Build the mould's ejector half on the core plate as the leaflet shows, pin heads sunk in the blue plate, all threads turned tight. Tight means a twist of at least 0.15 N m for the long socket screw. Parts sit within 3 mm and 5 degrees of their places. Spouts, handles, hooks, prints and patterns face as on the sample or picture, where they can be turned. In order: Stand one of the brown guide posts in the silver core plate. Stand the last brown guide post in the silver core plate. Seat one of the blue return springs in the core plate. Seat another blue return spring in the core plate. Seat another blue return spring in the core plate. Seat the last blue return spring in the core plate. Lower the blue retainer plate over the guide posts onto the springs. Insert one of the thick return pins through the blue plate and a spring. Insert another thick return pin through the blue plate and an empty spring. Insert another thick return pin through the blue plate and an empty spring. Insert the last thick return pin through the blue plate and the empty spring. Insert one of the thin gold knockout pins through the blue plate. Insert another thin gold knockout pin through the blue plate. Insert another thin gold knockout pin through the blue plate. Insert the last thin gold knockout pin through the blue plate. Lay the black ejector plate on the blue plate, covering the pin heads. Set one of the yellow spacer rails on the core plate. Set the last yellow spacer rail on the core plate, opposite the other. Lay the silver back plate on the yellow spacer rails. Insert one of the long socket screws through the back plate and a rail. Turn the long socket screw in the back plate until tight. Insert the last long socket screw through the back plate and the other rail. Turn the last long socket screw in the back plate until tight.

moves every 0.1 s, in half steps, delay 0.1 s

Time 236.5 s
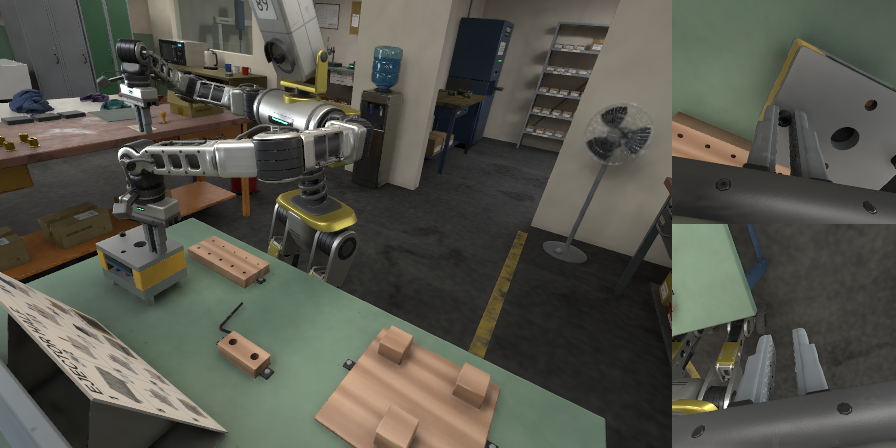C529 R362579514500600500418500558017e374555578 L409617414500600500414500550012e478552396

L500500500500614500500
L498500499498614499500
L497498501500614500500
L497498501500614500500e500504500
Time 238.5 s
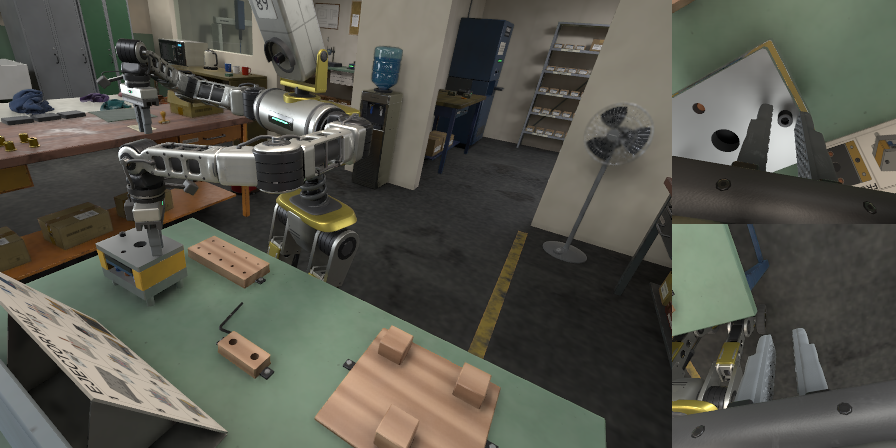C529 R362579514500600500418500558017e374555578 L409617414499600499544500410018e478554396

L501500498501386498500
L500500500500386500500e496492503
Re500502500 L500502500500386500500
L500500500500386500500
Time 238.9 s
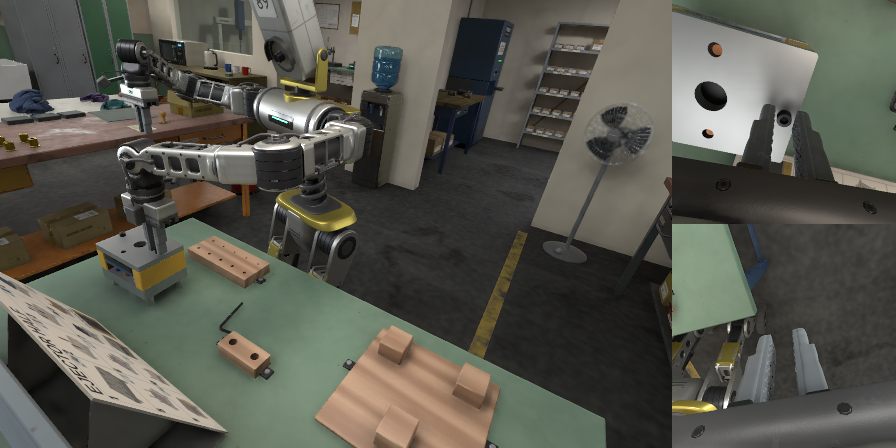C529 R362579514500600500418500558017e374556578 L409617414500600500598500482018e478553396

L500498500500386500500
L500502500500386500500
L498500499500384500500
L500500500500384500500e500498500
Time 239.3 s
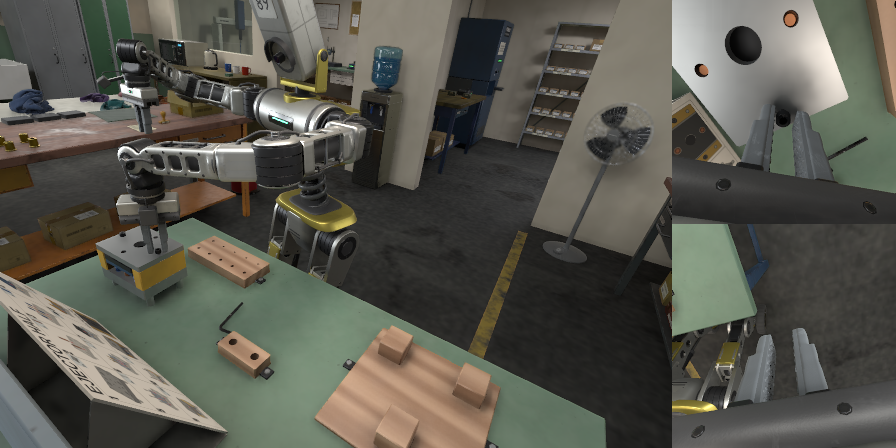C529 R362579514500600500418500558017e374555578 L409617414500600500585500552018e478553396

L500500500500386500500
L500500500500386500500e499490502
L500500500500386500500
L500498500500386500500
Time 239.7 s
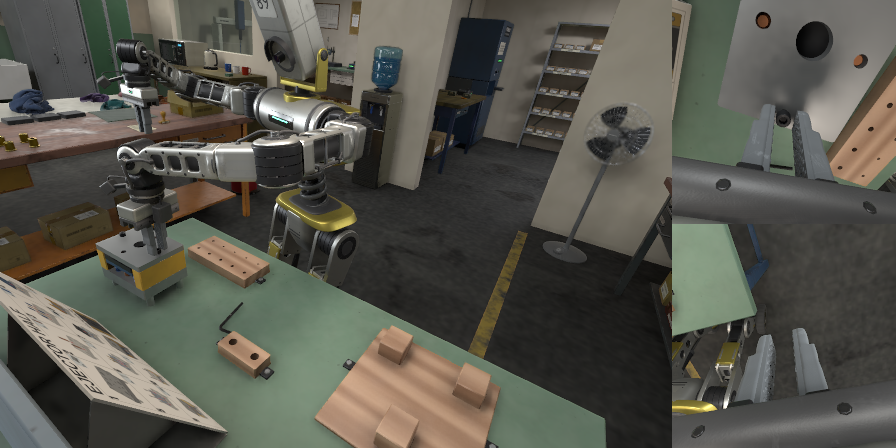C529 R362579514500600500418500558017e374556578 L409617414500600500518500598018e478552397

L500498500500386500500
L502502501500386500500e500494500
L500500500500386500500
L500500500500386500500
